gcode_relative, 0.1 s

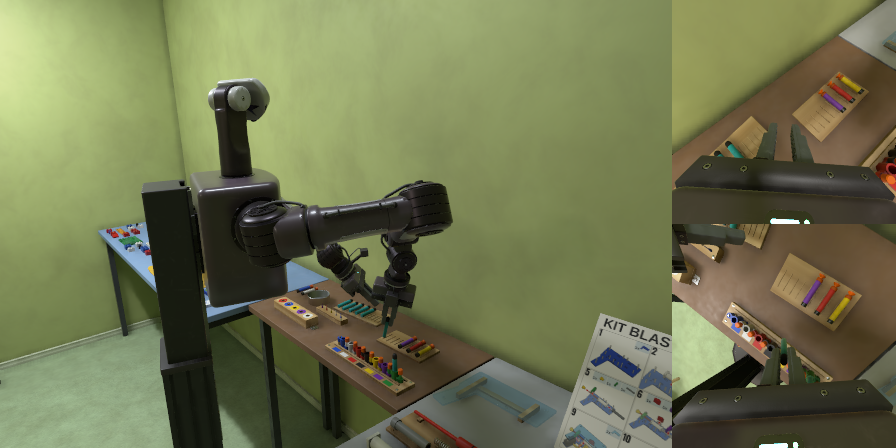R 424 -2 137, -8 27 -96, 81 -54 -22, 10. L 474 196 109, 62 -21 -76, -46 -88 -13, 19. Base. Camera -94 -1100 741, 32 91 -26, 94 -34 -5

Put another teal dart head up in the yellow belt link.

T1 G91 G1 X-9.6 Y-14.9 Z-1.7 A-4.0 B-1.3 C0.0 S8.9
T2 G91 G1 X1.4 Y12.6 Z-5.7 A-0.5 B4.5 C5.9 S18.9
